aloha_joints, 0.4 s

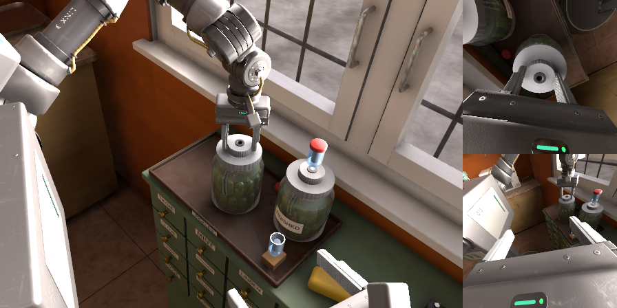R joints 69 68 -26 124 -53 51 -88, 379 -227 383, -7 94 -32, 100 7 0, 110. L joints 128 22 -125 104 -63 30 -127, 522 197 192, 0 -1 -100, -91 42 0, 55. Torso joints 735. Camera 214 -415 803, 31 66 -69, 92 -39 5
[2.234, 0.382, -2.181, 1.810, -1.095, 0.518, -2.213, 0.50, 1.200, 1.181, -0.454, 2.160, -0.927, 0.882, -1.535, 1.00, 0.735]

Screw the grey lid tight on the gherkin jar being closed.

[2.236, 0.377, -2.182, 1.810, -1.102, 0.521, -2.212, 0.63, 1.201, 1.181, -0.453, 2.161, -0.927, 0.882, -1.534, 1.00, 0.735]
